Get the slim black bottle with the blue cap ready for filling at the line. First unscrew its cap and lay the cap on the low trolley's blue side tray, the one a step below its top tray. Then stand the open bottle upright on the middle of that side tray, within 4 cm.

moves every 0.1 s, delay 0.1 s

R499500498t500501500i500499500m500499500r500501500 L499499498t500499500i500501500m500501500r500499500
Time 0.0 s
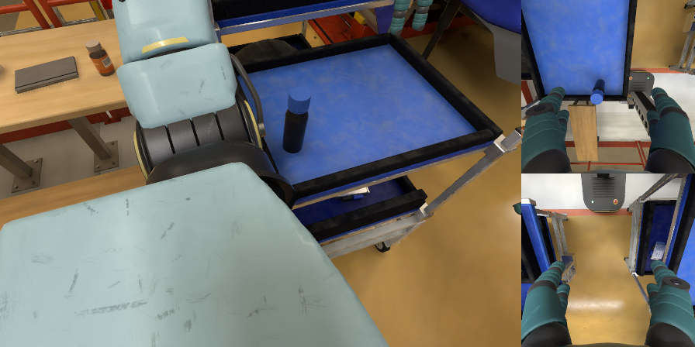C557 R590574273500600500469500595112t519434631i519566631m481566631r481434631e586536198 L547552364500600500531500405112t519566631i519434631m481434631r481566631e473504341

R496503504502504503500t500512500i500488500m500488500r500512500 L495502499500502500500t500488500i500512500m500512500r500488500
R492509513504509507500 L489507499500506500500
R486517526508517513500t500511500i500489500m500489500r500511500 L481514501500512500500t500489500i500511500m500511500r500489500
R480524538511525519500t500503501i500495501m500495501r500505501 L473521502500517500500t500489500i500511500m500511500r500489500
R476529546513530523500t500516501i500475501m500475501r500525501 L469526502500521500500t500489500i500511500m500511500r500489500
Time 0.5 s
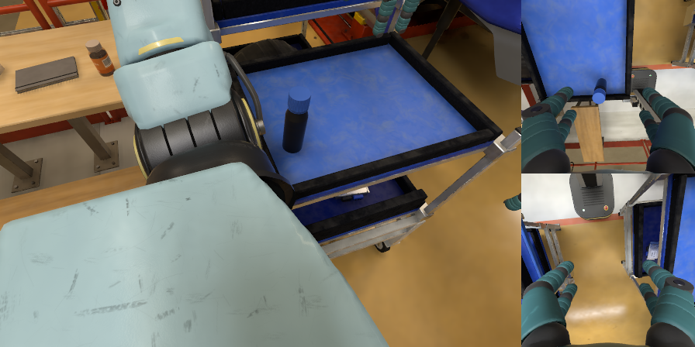C557 R587578279491599506481492598091t519447631i519554632m481554632r481446632e586538201 L543555365500600500523500403091t519553631i519446631m481446631r481554631e470507342

R475532549514532525500t500506500i500491501m500491501r500509501 L468528501500524500500t500490500i500511500m500511500r500489500
R474533548515533525500t500517499i500474498m500474498r500526498e497537508 L469530500500526501500t500497500i500506500m500506500r500494500e473522503
R474533547515533525500t500493499i500510498m500510498r500490498e497538504 L471532500500527501500t500484499i500525498m500525498r500475498e475518499
R475532544516533526500e496540500 L473533500501528501500t500495500i500507500m500507500r500493500e477514496
R476530543516533526500t500489499 L474534500501529501500t500482497i500526495m500526495r500474495e479511494
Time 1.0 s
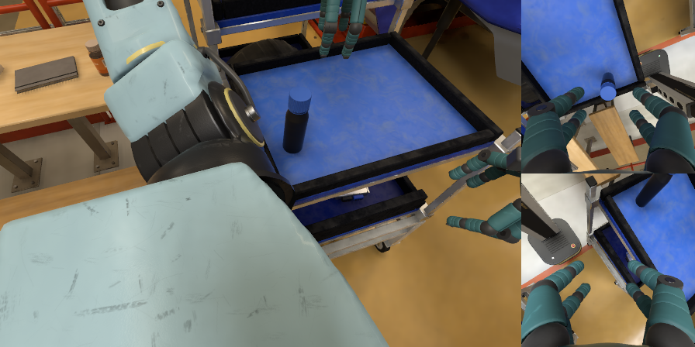C557 R577590298468589531527477593059t519460632i519534632m481534632r481466632e585553205 L531566365501600500491500400064t519541631i519460632m481460632r481540632e458517344

R477528541516533526500 L476534500500530501500t500506500i500491500m500491500r500509500
R478526539516534526500 L479535500500531501500t500508500
R480523535516534526500 L484535500500531500500
R482520532516534525500 L488535500500531500500
R486516525514530523500 L492530499500527500500
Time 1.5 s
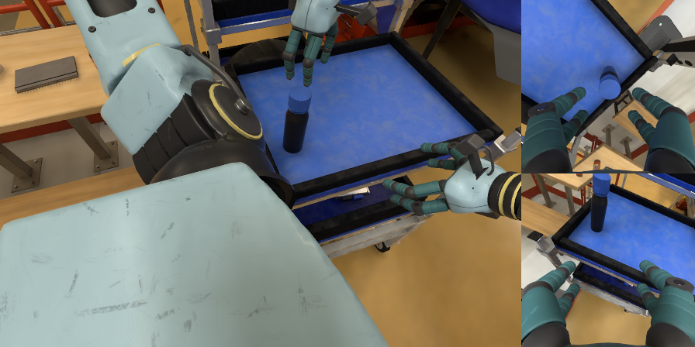C557 R567603319463563569579482559086t519449631i519550631m481550631r481450631e582570204 L522583366500600500445500416063t519540631i519461631m481461631r481539631e450521341

R489511518512525519500 L495523499500522501500
R493506511509517513500 L497515498500514501500
hold
hold
hold
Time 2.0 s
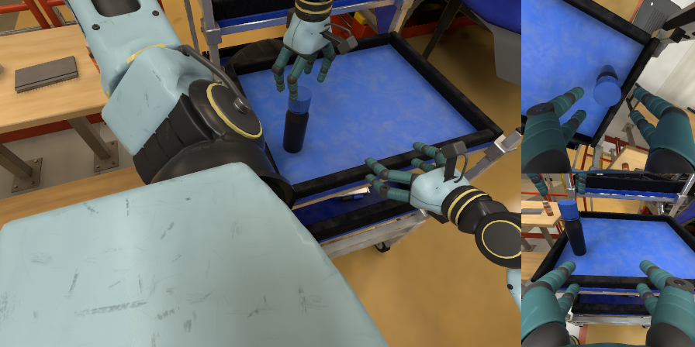C557 R564606326473546585594495532086t519449631i519550631m481550631r481450631e579580202 L520591366500600500426500432065t519541631i519460631m481460631r481540631e449523342

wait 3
R499499498
R498498497 L499498498
L498498497
hold
L499499498
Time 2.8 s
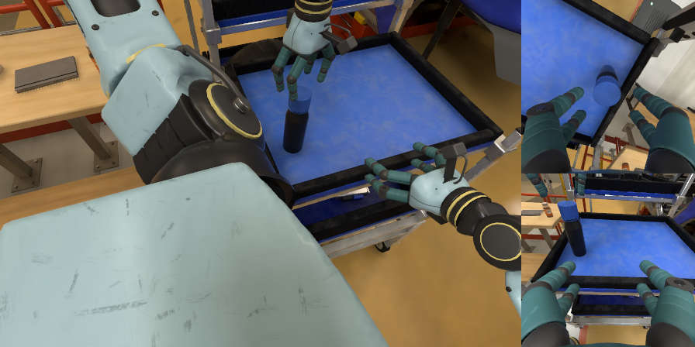C557 R564606326474545585595495532086t519449631i519550631m481550631r481450631e579580202 L520591366500600500426500432065t519541631i519460631m481460631r481540631e449523342

hold
hold
L499501499t500499500i500501500m500501500r500499500
L500507499501501499500t500495500i500505500m500505500r500495500
L501515499
L501522499t500495500i500505500m500505500r500495500
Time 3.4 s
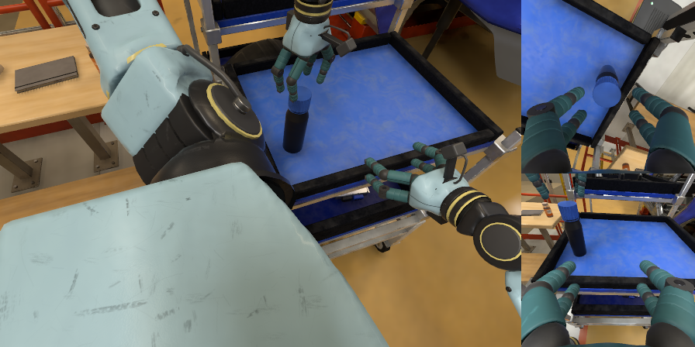C557 R564606326474545585595495532086t519449631i519550631m481550631r481450631e579580202 L520592366500600500426500433061t519539631i519462631m481462631r481538631e449523342

L501525499t500495500i500505500m500505500r500495500
L500522499t500495500i500505500m500505500r500495500
L500516498t500495500i500505500m500505500r500495500
L499509498t500495500i500505500m500505500r500495500
Lt500495500i500505500m500505500r500495500
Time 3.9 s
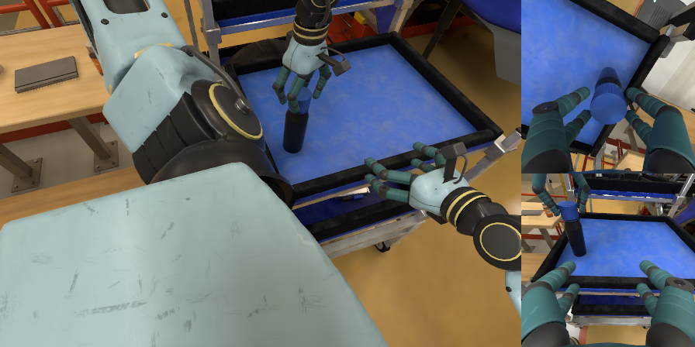C557 R564606326474545585595495532086t519449631i519550631m481550631r481450631e579580202 L521601366500600500426500433047t519531631i519468631m481468631r481532631e450524343

Lt500495500i500505500m500505500r500495500
Lt500495500i500505500m500505500r500495500
Lt500495500i500506500m500506500r500494500
Lt500495500i500506500m500506500r500494500
Lt500500501i500501500m500506500r500494500
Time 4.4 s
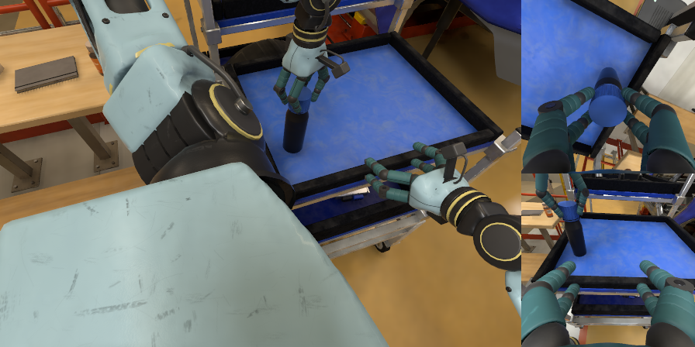C557 R564606326474545585595495532086t519449631i519550631m481550631r481450631e579580202 L521602366500600500426501433034t519525631i519474631m481475631r481525631e451524344

Lt500494498i500510497m500509497r500491497
Lt500481493i500529488m500528488r500472488
Lt500475489i500537482m500536482r500464482
Lm500534483r500466483
Li500534483
hold
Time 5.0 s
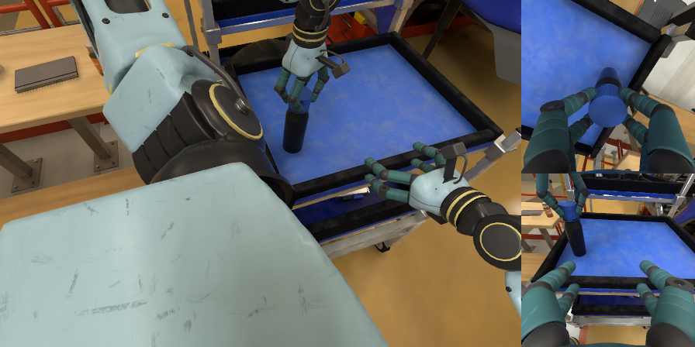C557 R564606326474545585595495532086t519449631i519550631m481550631r481450631e579580202 L521602366500600500426501433027t519521630i519478631m481479631r481520631e450524344

hold
L501493498
L504486498499500500500
L513479496497501498500
L523474494495503496500
L533473492492505495500i500537481m500536481r500466482
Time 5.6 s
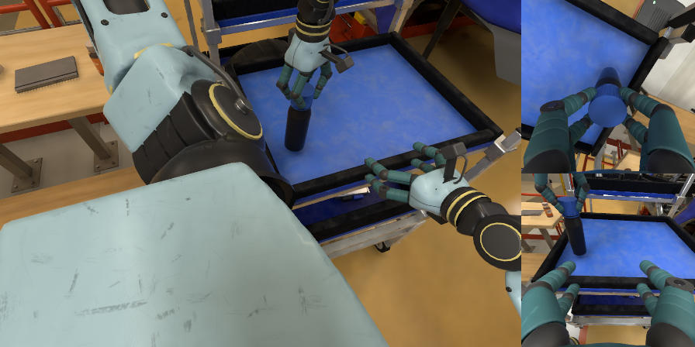C557 R564606326474545585595495532086t519449631i519550631m481550631r481450631e579580202 L522598366501600499426500433027t519521630i519478631m481479631r481520631e451525344

L541474489490506494500t499474489i500540477m500539477r500462478
L546478486490506494500t499471486i500544473m500543473r500459474
L548481483489506493500t499470484i500545470m500544470r500457471
L547484479489506493500t499470485m500544471
L544487475489506493500r500458472
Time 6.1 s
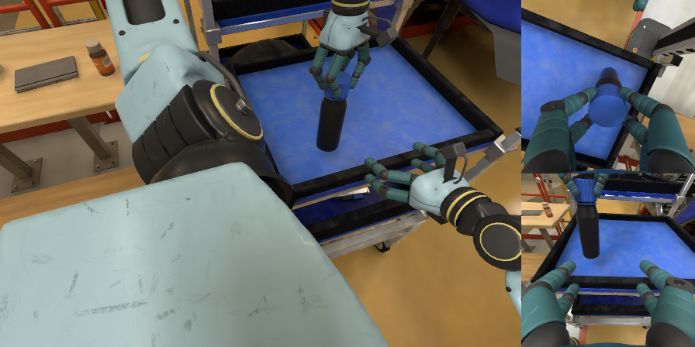C557 R564606326474545585595495532086t519449631i519550631m481550631r481450631e579580202 L540588362508599486420498440026t520521630i519478631m481479631r481520630e460535352

L534491473490506493500
L524494475492505494500
L512497483494503496500
L505498490
hold
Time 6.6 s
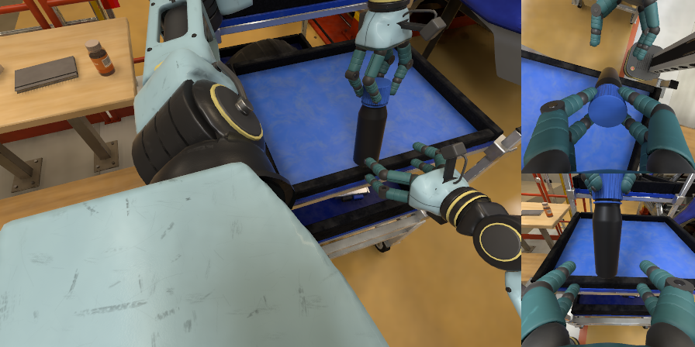C557 R563606326474545585595495532086t519449631i519550631m481550631r481450631e578580202 L553585352514595472416497446026t520520629i519478631m481479631r481520630e471548357

hold
hold
R496501508500500501500t500505500i500495500m500495500r500505500
R492504518e491498522
R489506527500500502500t500505500
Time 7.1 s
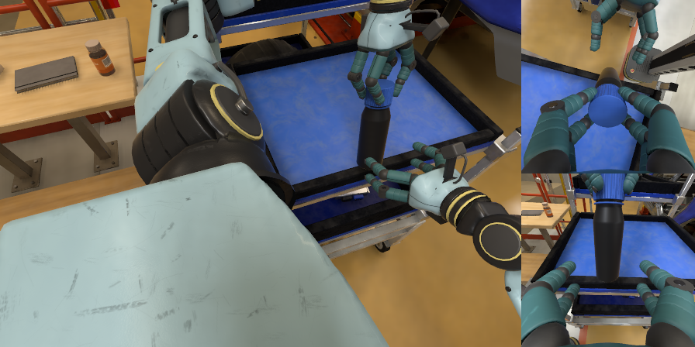C557 R563606326474545585595495532084t519450631i519550631m481550631r481450631e578580202 L554585351515594470416497447026t520520629i519478631m481479631r481520630e471549357

R488508531t500505500i500495500m500495500r500505500
R489508528t500505500i500495500m500495500r500505500
R490507523499501501500t500505500i500495500m500495500r500505500
R493505516t500505500i500495500m500495500r500505500 Lt498471486i501545470m501543470r501458472
R495503510t500505500i500495500m500495500r500505500 Li501545470m501543470r501458472
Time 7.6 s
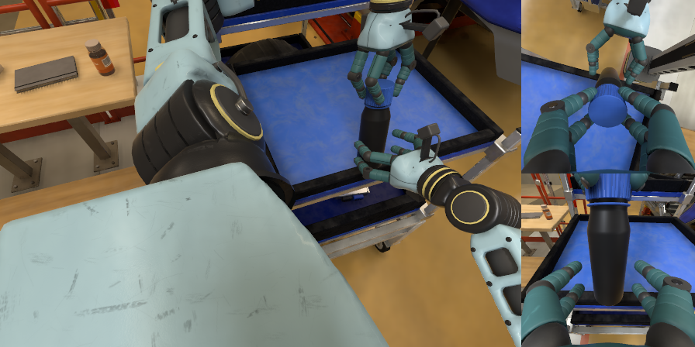C557 R560609337472545585595497533070t519457631i519543631m481543631r481457631e571580214 L554585351515594470416497447026t520520629i519478631m481479631r481520630e472549357

R497502505t500505500i500495500m500495500r500505500 Li501545470m501543470r501458472
Rt500505500i500495500m500495500r500505500 Li501545470m501543471r501458472
Rt500505500i500495500m500495500r500505500 Li501545470m501543471r501458472
Rt500505500i500495500m500495500r500505500 Li501545470m501543471r501458472
Rt500505500i500495500m500495500r500505500 Li501545470m501543471r501458472
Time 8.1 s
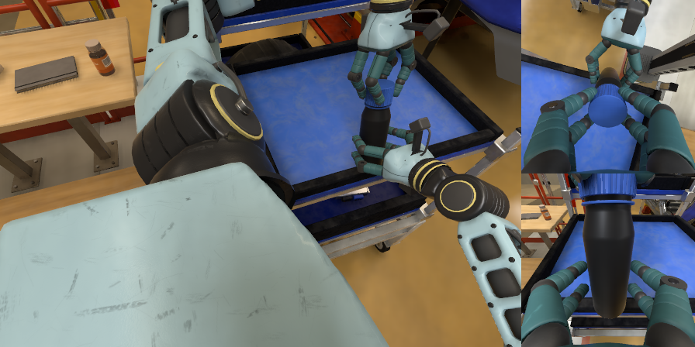C557 R558611342473545585595498532055t519465631i519536631m481536631r481464631e569580218 L554585351515594470416497447026t520521630i519478631m481480631r481520630e472549357

Rt500505500i500495500m500499500r500505500 Li502545470m502543471r502458472
Rt500499500i500500499r500505500 Li502545470m502543471r502458472
Rt500501500i500498500m500498500r500502500 Li502545470m502543471r502458472
Rt500514497i500478495m500477495r500520495 Li502545470m502543471r502458472
Rt500527491i500460485m500459485r500537485 Li502545470m502543471r502458472
Rt500535486i500450474m500449474r500548474 Li502545470m502543471r502458472
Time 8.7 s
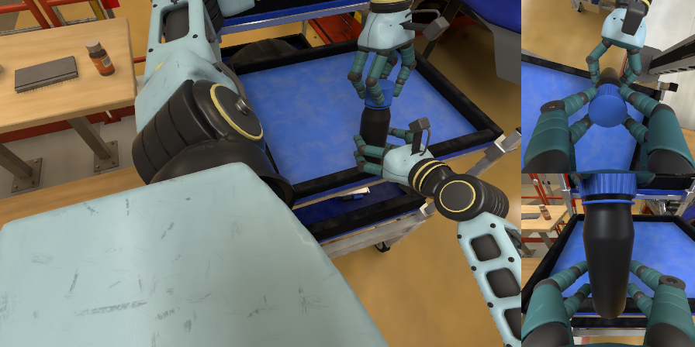C557 R558611342473545585595498532050t519468631i519534631m481535631r481469631e569580218 L554585351515594470416497447026t520521630i519478631m481480631r481520630e472549357

Rm500451474 Li502545470m502543471r502458472
Li502545470m502543470r502458472
Rt500533487m500451474 Li502545470m502543470r502458472
L499499498500496501500i502545470m502543470r502458472
L499499498499488503500i502545470m502543470r502458472
L499499498497476507500i502545470m502543470r502458472
L499499499494463511500i502544470m502543470r502458472
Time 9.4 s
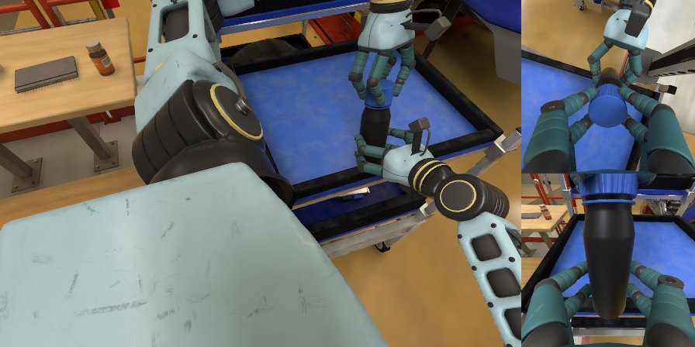C557 R558611341472546585595498532045t519470630i519532631m481532631r481471631e568580218 L554585351515594471420495441026t520521630i519478631m481479631r481520630e472549357

L499499499492451515500i502544470m502544470r502458472
L499499499491442517500i502544470m502544470r502458472
L499498498491437519500t498471486i502544470m502543470r502458472
L498498498490435520500i502545470m502543470r502458472
L499498498490435520500i502545470m502543470r502458472
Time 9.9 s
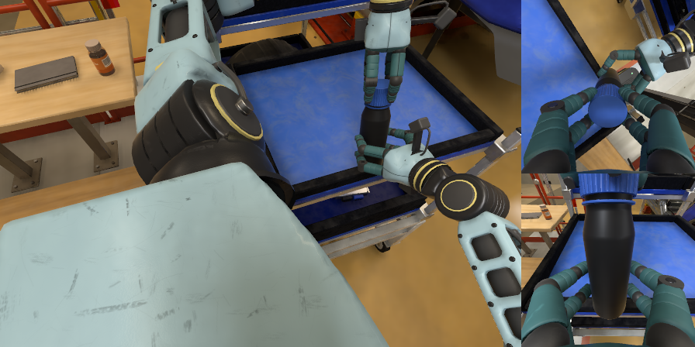C557 R558611341472546585595498532045t519470630i519532631m481532631r481471631e568580218 L554584351515594471484473405026t520521630i519478631m481480630r481520630e471549357

L499498498490435519500i502545470m502543470r502458472
L499498498490435519500i502545470m502543471r502458472
L499498498490435519500t498471486i502545470m502543471r502458472
L499498498490435519500i502545470m502543471r502458472
L500498498490435519500i502545470m502543471r503458472
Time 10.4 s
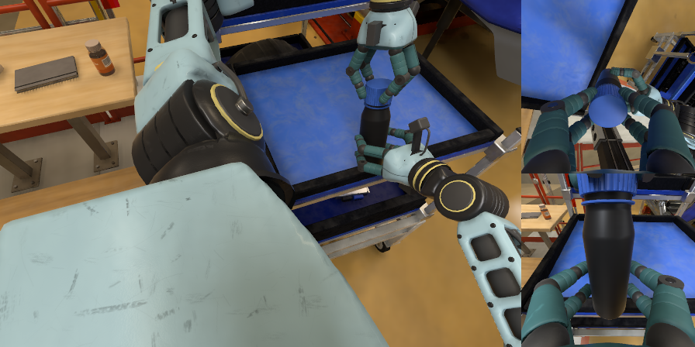C557 R558611342473546585595497532045t518470630i519532631m481532631r481471631e569580218 L554584351515594470567468433026t520521630i519478631m481480630r481520630e471549357

L500498498490435519500i502544470m502543471r503458472
L500498498490435519500i502544470m503543471r503458472
L500498499490435519500i503544470m503543471r503458472
L500499499490435519500i503544470m503543471r503458472
L500499499490435519500i503544470m503543471r503458472
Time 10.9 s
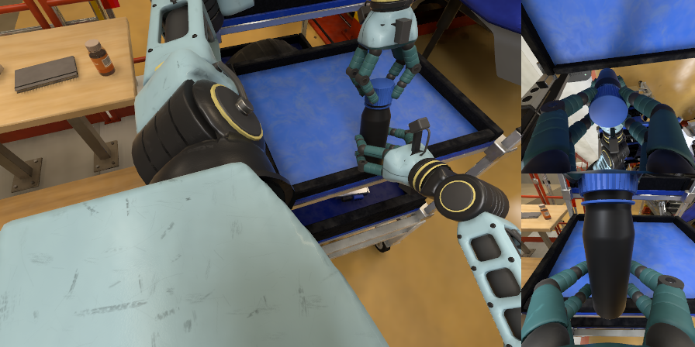C557 R558611342473545585595497532045t518470630i519532631m481532631r481471631e569580218 L554584351515594470597491521026t519521630i519479630m481480630r481520630e471549357

L500498499490435519500i503544470m503543471r503458472
L500498499490435519500i503544470m503543471r503458472
L500498499490435520500i503544470m503543471r503458472
L499499499490434520500i503544470m503543471r503458472
L499499499490434520500i503544470m503543471r503458472
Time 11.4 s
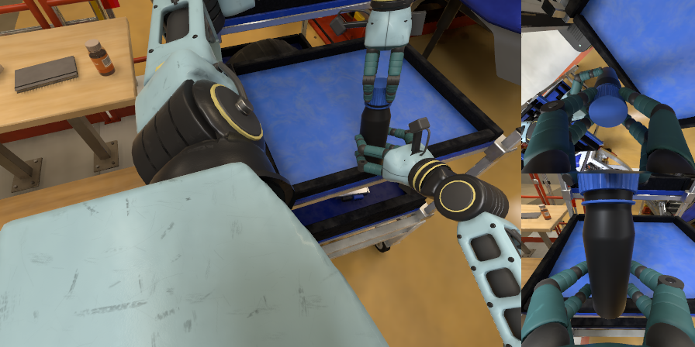C557 R558611342473545585595497532045t519470630i519532631m481532631r481471631e568580218 L554584351515594470528525593026t519521630i519479630m481480630r481520630e472549357

L499499499491435519500i503544470m503543471r503458472
L499498499490435519500i503544470m503543471r503458472
L499498499491440518500i503544470m503543471r503458472
L499499500492447516500i503544470m503543471r503458472
L499498500494461512500i503544470m503543471r503458472
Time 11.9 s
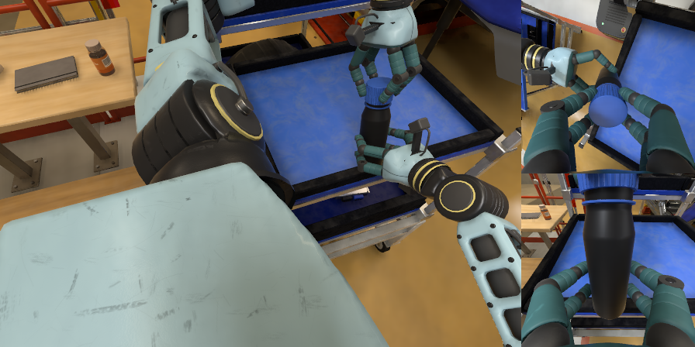C557 R558611342473545585595498532045t519470630i519532631m481532631r481471631e569580218 L554584351516594470437532570026t519521630i519479630m481480630r481520630e472549357

L498496500i503544470m503543471r503458472
L498495499499491502500i503544470m503543471r503458472
Li503544470m503543471r503458472
L499497498i503544470m503543471r503458472
L499498498500500500500i503544470m503543471r503458472
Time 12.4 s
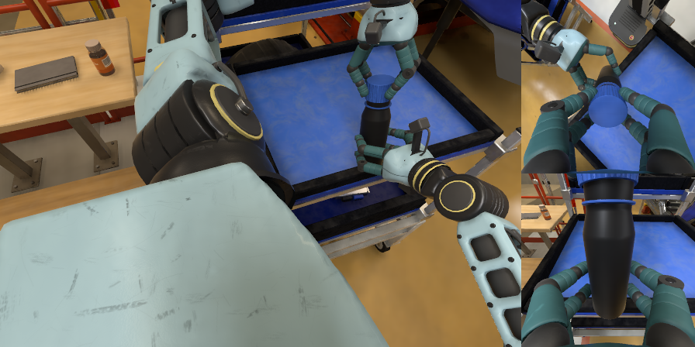C557 R558611342473545585595498532045t519470630i519532631m481532631r481471631e569580218 L554583352516594471418529550026t519521630i519479630m481480630r481520630e471548357

Li503544470m503543471r503458472
Li503544470m503543471r503458472
L499498499i503544470m503543471r503458472
L498492501i503544470m503543471r503458472
L496484503500500501500i503544470m503543471r503458472
L495478505i503544470m503543471r503458472
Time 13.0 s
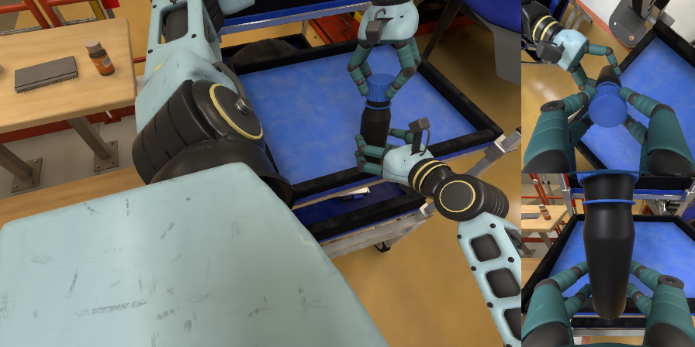C557 R558611342473545585595498532045t519470630i519532631m481532631r481471631e569580218 L554582352516594471418529550026t519521630i519479630m481480630r481520630e472549357

L493475507i503544470m503543471r503458472
L486480512502499501500i503544470m503543471r503458472
L476487518504499502500i503544470m503543471r503458472
L464497526508498504500i503544470m503543471r503458472
L455507531510497506500i503544470m503543471r503458472e464466487
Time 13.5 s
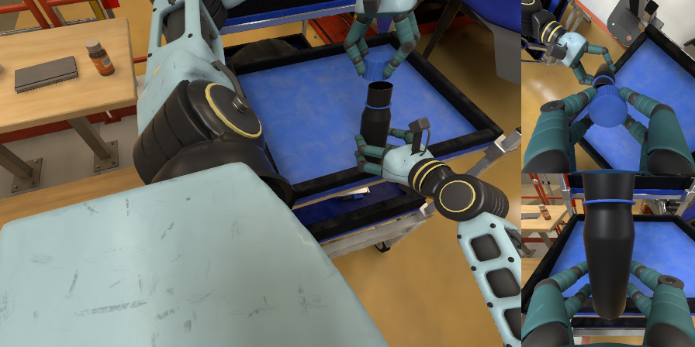C557 R558611342473545585595498532045t519470630i519532631m481532631r481471631e568580218 L550574357515595472417527549026t519521630i519479630m481480630r481520630e471547357

L455523531512496507500i503544470m503543471r503458472e465467484
L460538527512495508500i503544470m503543471r503458472
L469552520512496508500i503544470m503543471r503458472
L478559514511496507500i503544470m503543471r503458472
L485564508510497506500i503544470m503543471r503458472
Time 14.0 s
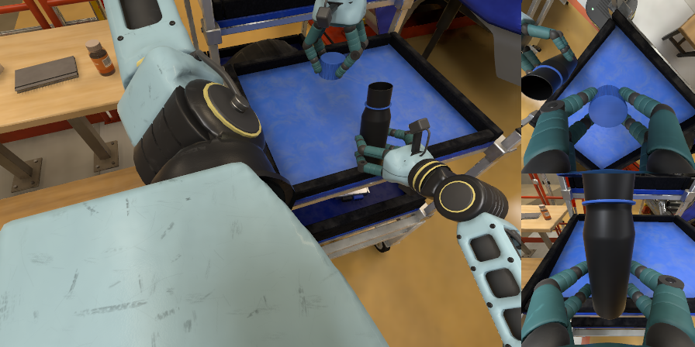C557 R558611342473545585595498532045t519470630i519532631m481532631r481471631e569580218 L534585370506599488413511548026t519521630i519479630m481480630r481520630e458535351

L490566504509497505500i503544470m503543471r504458472
L493567501507498504500i503544470m503543471r504458472
L495567499i503544470m504543471r504458472
L498568497i504544470m504543471r504458472
L499566497i504544470m504543471r504458472
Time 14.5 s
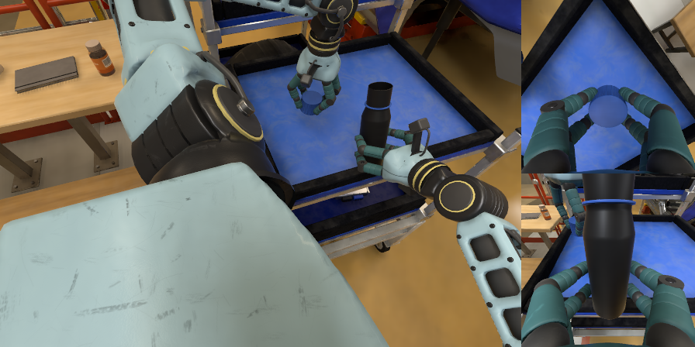C557 R558611342473545585595498532045t519470630i519532631m481532631r481471631e569580218 L529614373499600499411500545026t519521630i519479630m481480630r481520630e459535352

L500557497i504544470m504543471r504458472
L500545497i504544470m504543471r504458472
L500530497i504544470m504543471r504458472
L500518498i504544470m504543471r504458472
L499509498i504544470m504543471r504458472
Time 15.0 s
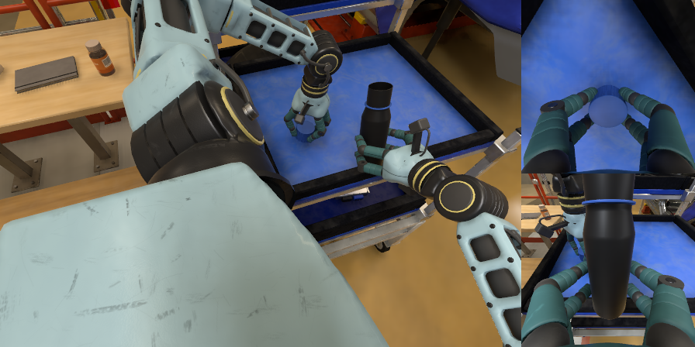C557 R558611341473546585595498532045t519470630i519532631m481532631r481471631e568580218 L529637372499600499411499545026t519521630i519479630m481480630r481520630e465543355

Li504544470m504543471r504458472
Li504544470m504543471r504458472
Lt498471486i504544470m504543471r504458472
Li504544470m504543471r504458472
Li504544470m504543471r504458472
Lt499484495i503526489m503525489r503476490
Lt501500500i500501500m500501500r500501500
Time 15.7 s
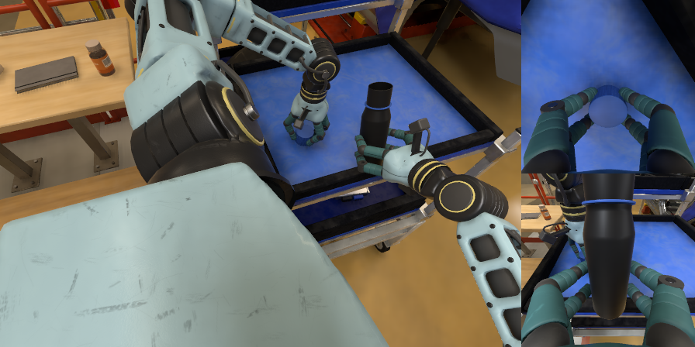C557 R558611342473546585595498532045t519470630i519532631m481532631r481471631e568580218 L529639372499600500411500545026t519521630i519479630m481480630r481520630e465545355

Lt500502500i500498500m500498500r500502500
Lt500504500i500496500m500496500r500503500
Lt499510500i500490500m500489500r500510500
Lt499519500i500482500m500480500r500519500
Lt499514500m500484500r500516500
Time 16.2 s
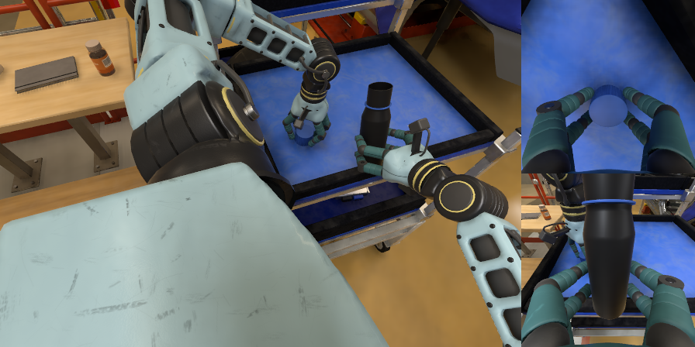C557 R558611342473546585595498532045t519470630i519532631m481532631r481471631e568580218 L529639372499600500411500545042t519530631i519471631m481472631r481528631e465545355

Lt500507500i500491500m500491500r500510500
Lr500503500
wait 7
L500498499
L500497499
L500492498
L499484498
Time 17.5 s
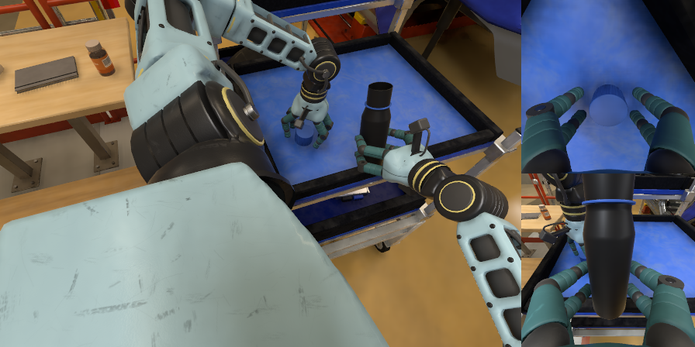C557 R558611342473546585595498532045t519470630i519532631m481532631r481471631e569580218 L529639372499600500411500545064t519540631i519460631m481460631r481540631e465545355

L499470499
L498455499
L498444498500501500500
L499438498499502499500e485482491
L500436498499506497500
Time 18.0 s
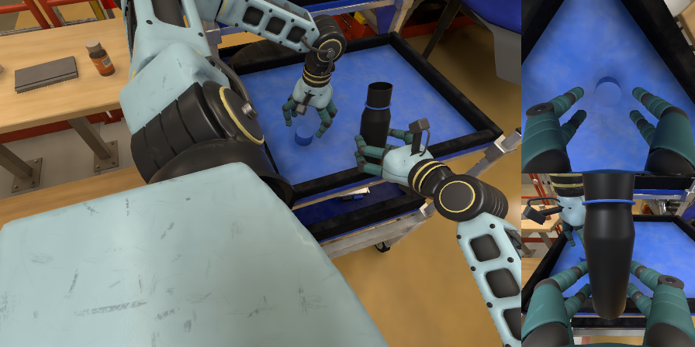C557 R558611341473545585595498532045t519470630i519532631m481532631r481471631e568580218 L529625372500600500411500545064t519540631i519460631m481460631r481540631e462538353

L501436497498511495500
L503436495497515493500
L505437493497517491500
L508440491497519490500
L511444489497520490500
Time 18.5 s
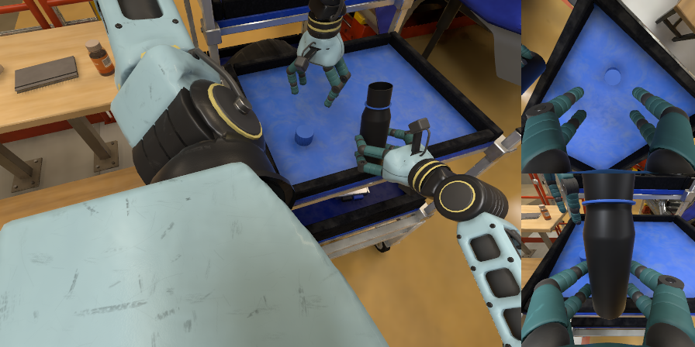C557 R558611342473545585595498532045t519470630i519532631m481532631r481471631e569580218 L530599371507600497419507558064t519540631i519460631m481460631r481540631e454531348

L515450487496520490500
L519457484496520490500
L523466481496520489500e509515509
L527473478497520489500
Rt500532488i500451473m500451473r500546476 L530482476497520489500
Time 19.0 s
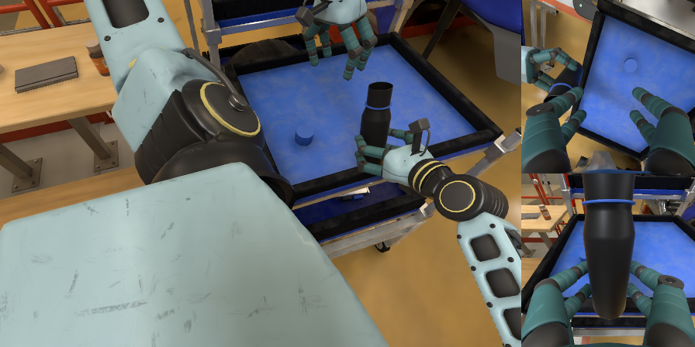C557 R558611342473545585595498532045t519470630i519532631m481532631r481471631e569580218 L537579366520597489440521578064t519540631i519460631m481460631r481540631e454532348

L532489474497520489500
L530495475497518490500
L526499478497515492500
L518501484498510494500
hold
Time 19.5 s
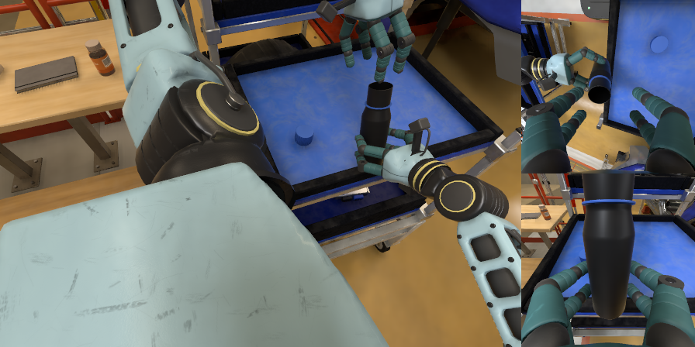C557 R558611342473546585595498532045t519470630i519532631m481532631r481471631e569580218 L549574357529594479465530589064t519540631i519460631m481460631r481540631e461539353

L503500495
L500499497
hold
hold
L501510495500501500500t499495500i500505500m500505500r500495500
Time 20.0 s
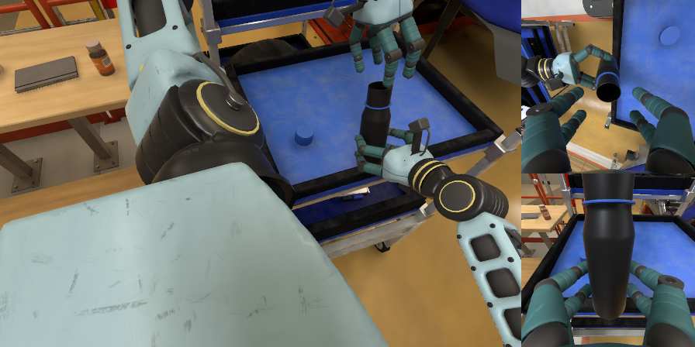C557 R558611342473545585595498532045t519470630i519532631m481532631r481471631e569580218 L553574354531592476472533590064t519540631i519460631m481460631r481540631e462540354

L503522492
L504532489t500495500i500505500m500505500r500495500
L504536487t500495500i500505500m500505500r500495500
L504534487500500500500t500495500i500505500m500505500r500495500
L503529488t500495500i500505500m500505500r500495500
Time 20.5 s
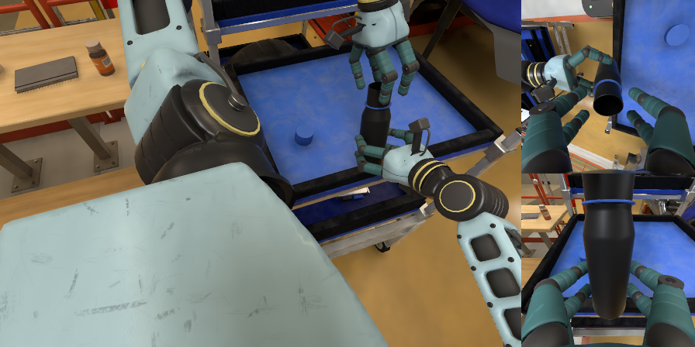C557 R558611342473546585595498532045t519470630i519532631m481532631r481471631e569580218 L554584352530592475473533590053t519534631i519465631m481465631r481535631e462540354

L502521491t500495500i500505500m500505500r500495500
L501514494t500496500i500505500m500505500r500495500
L500507496500500500500t500495500i500505500m500505500r500495500
Lt500496500i500505500m500505500r500495500
Lt500496500i500505500m500505500r500495500
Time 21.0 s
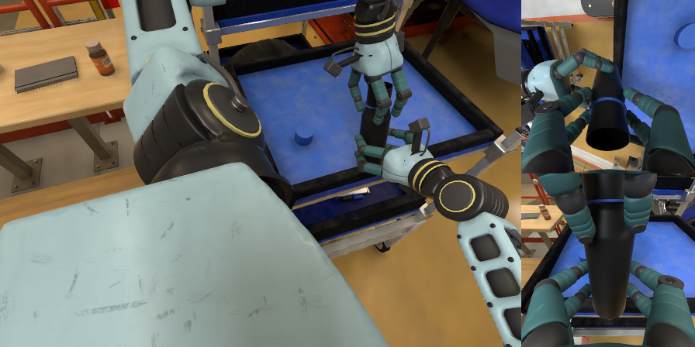C557 R558611342473546585595498532045t519470630i519532631m481532631r481471631e568580218 L555593349530592475473533590039t518527631i519471631m481472631r481528631e462541354

Lt500501500i500501500m500505500r500495500
Lm500505500r500495500
Lt500499500i500503500m500501500r500498500
Lt500486497i500520494m500518494r500481494
Lt500478492i500533486m500531485r500468485
Lt500476490i500537482m500535482r500464481
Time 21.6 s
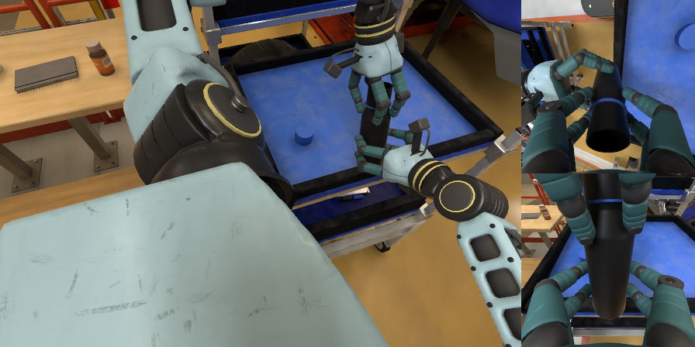C557 R558611342473546585595498532045t519470630i519532631m481532631r481471631e568580218 L555593348530592475473533590035t519525631i519474631m481477631r481523631e462541354

Li500536483m500533483r500467483
Lt499477490i500538481m500535481r500466481
Lt499474489i500542477m500538478r500462478
Rt500517496i500472491m500472491r500526492 Lt499470485i500547470m500543471r500457471
Rt500501500i500501500m500500501r500499500 Lr500457472
Rt500498500i500502500m500502500r500498500 Lr500458472
Rt500496500i500504500m500504500r500496500
Rt500490500i500509500m500509499r500489500
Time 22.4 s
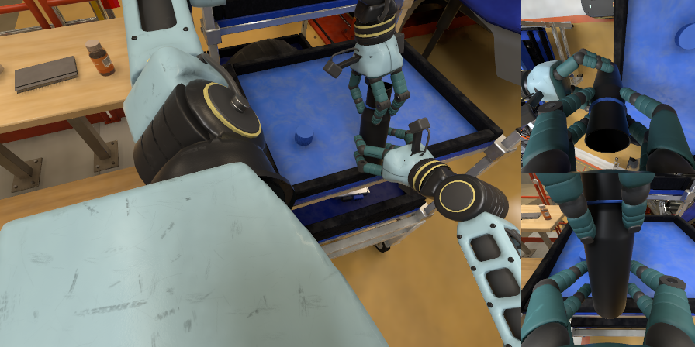C557 R558611342473545585595498532050t518468631i519534631m481535632r481468631e568580218 L555593348530592475473533590031t519522630i519475631m481480630r481520630e463541354

Rt500489500i500510500m500510499r500489500
Rt500493500i500506500m500506500r500492500
Rm500501500
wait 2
R500499496 L498499503
R502499491 L496500512
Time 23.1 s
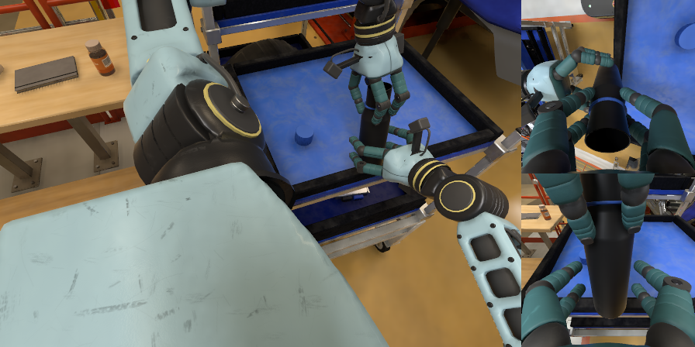C557 R558611342473545585595498532069t518458631i519542631m481542631r481458631e569580218 L555593348530592475473533590031t519522630i519475631m481480630r481520630e463541354

R504499482 L495500526
R507499473 L495501542501499501500
R509499467 L498502552503498502500
R511499464e518503468 L502504557506495503500
R511500464e516502467 L506507559508494505500
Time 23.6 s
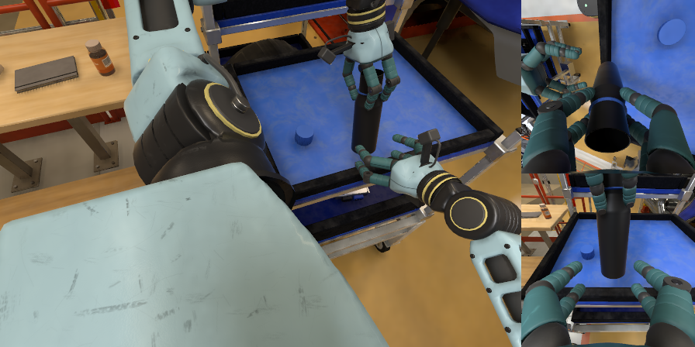C557 R561611334473545585595497531069t518458631i519542631m481542631r481458631e573581211 L554594361530592476472532590031t519522630i519475631m481480630r481519630e464542355

R511500463e514502467 L510509559509493505500
R509500466e511502470 L513511558510492506500
R507499472 L516514556511492506500
R504499480 L517517554512491506500
R502499488 L518521552513490507500
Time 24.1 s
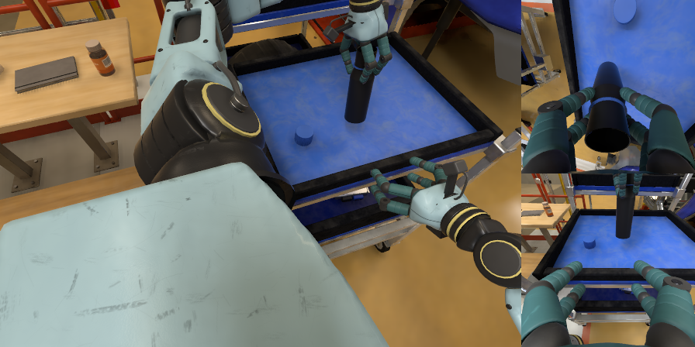C557 R565611320473545585595498531069t518458631i519542631m481542631r481458631e579582197 L559598387524596489462520590031t519522630i519475631m481480630r481519630e477554358

L516523545512491507500
L512521533511492506500
L507516520509494505500t499471486i501547470m501542472r501459473
L503508509
hold
